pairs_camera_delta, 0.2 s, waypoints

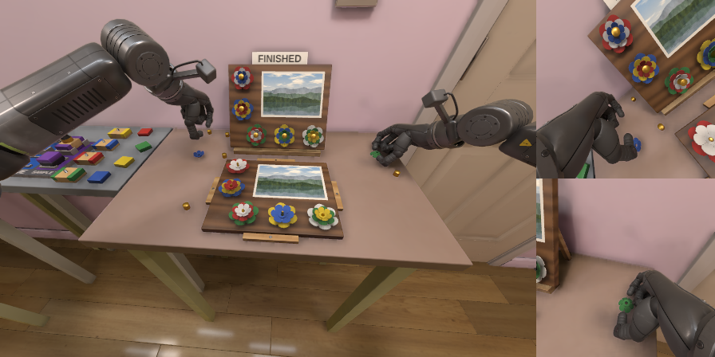R 291 -63 527, -50 57 65, 16 -68 72, 21, tips 17 22 107, 17 72 108, 6 44 74, -10 40 66, -21 39 60. L -166 -120 505, 2 73 68, -18 68 -72, 20, tips 16 -22 107, 17 -71 108, 6 -44 74, -10 -41 66, -21 -39 60. Base. Head 3 26. Camera 1168, -2 -73 -69

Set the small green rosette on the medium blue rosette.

R: position x=+0 y=+0 z=+0 grip=-7 thumb thumb_x=+0 thumb_y=+5 thumb_z=+0 index index_x=+0 index_y=-5 index_z=+0 middle middle_x=+0 middle_y=+0 middle_z=+0 ring ring_x=+0 ring_y=+0 ring_z=+0 little little_x=+1 little_y=+0 little_z=-1 | L: position x=+0 y=+0 z=+0 grip=+1 index index_x=+0 index_y=+0 index_z=+0 middle middle_x=+0 middle_y=+0 middle_z=+0 ring ring_x=+0 ring_y=+0 ring_z=-1 little little_x=+0 little_y=+0 little_z=+0 | base forward=+0 left=+0 turn_left=+0.0 | head pan=+0.1 tilt=+0.0
